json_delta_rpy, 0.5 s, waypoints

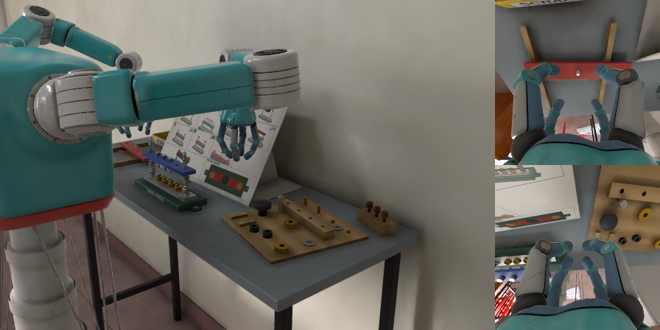R 438 -184 141, 0 0 -100, -78 -62 0, 24, tips 0 -19 123, 19 0 123, 0 19 123, -19 0 123. L 438 363 87, 0 0 -100, 63 -77 0, 70, tips 0 42 124, 42 0 123, 0 -42 123, -42 0 124. Base. Camera -266 -1102 506, 59 74 -32, 78 -62 -1

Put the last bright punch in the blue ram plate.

{"right": {"position": {"x": 44.1, "y": -90.5, "z": -34.5}, "rotation": {"roll": 0.0, "pitch": -0.3, "yaw": -3.0}, "thumb": {"thumb_x": 0.0, "thumb_y": -0.1, "thumb_z": 0.0}, "index": {"index_x": 0.1, "index_y": 0.0, "index_z": 0.0}, "middle": {"middle_x": 0.0, "middle_y": 0.1, "middle_z": 0.0}, "ring": {"ring_x": 0.2, "ring_y": 0.0, "ring_z": 0.0}}, "left": {"position": {"x": 0.0, "y": 0.0, "z": -0.1}, "index": {"index_x": 0.3, "index_y": 0.0, "index_z": 0.0}, "ring": {"ring_x": 0.1, "ring_y": 0.0, "ring_z": 0.1}}}
